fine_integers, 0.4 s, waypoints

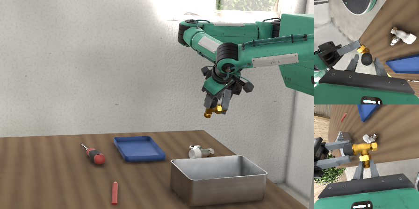R 573 153 143, 45 57 -68, -19 -68 -70, 20. L 631 174 179, -18 -62 -77, 87 28 -42, 48. Camera 1487 1618 558, -40 -88 -24, -91 40 6
57341,15287,14315,-23237,4610,-4713,1957,63133,17436,17930,14969,23477,-9645,4839

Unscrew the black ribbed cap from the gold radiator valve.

57318,15297,14383,-23221,4585,-4741,0,63074,17449,17880,19667,17810,-8180,4839
